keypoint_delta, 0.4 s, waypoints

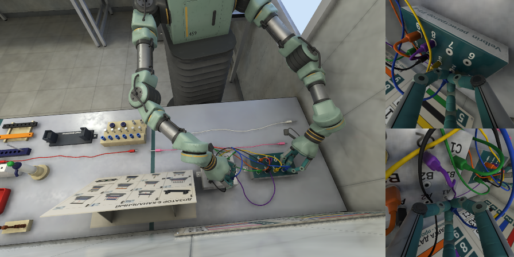R 141 676 128, 59 79 -18, 75 -62 -23, 3, tips 0 -6 141, 11 3 143, -10 4 143. L 387 709 180, -36 79 -50, 46 62 64, 1, tips 0 3 141, 11 -3 144, -11 -3 144. Base. Camera 777, 0 89 45, 100 0 0

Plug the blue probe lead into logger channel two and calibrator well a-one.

R501500498502499500495504502t500499500i500501500m499500500 L499500498498498499502504504t500508503i496499498m504499498 B500500500
